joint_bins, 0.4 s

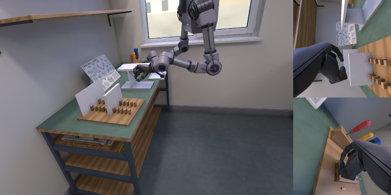R joints -8 22 81 -32 -49 53, 416 -540 855, -3 -40 -92, 82 -54 21, 0, tips 15 38 107, 21 53 109, 5 45 63, -12 42 56, -28 40 51. L joints -15 9 128 34 -45 -81, 480 245 1026, 80 20 -57, -38 90 -21, 6, tips 16 -31 108, 22 -62 110, 5 -43 74, -11 -40 66, -27 -38 59. Torso joints 577. Base. Camera 372 1259 1417, 4 -88 -47, -99 1 -11

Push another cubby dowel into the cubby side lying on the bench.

99 118 140 62 145 134 0 128 128 128 128 128 128 128 128 128 128 128 128 128 128 128 128 128 128 128 128 128 18 128 128 128 128 128 128 128 128 128 128 128 128 128 128 128 128 128 128 128
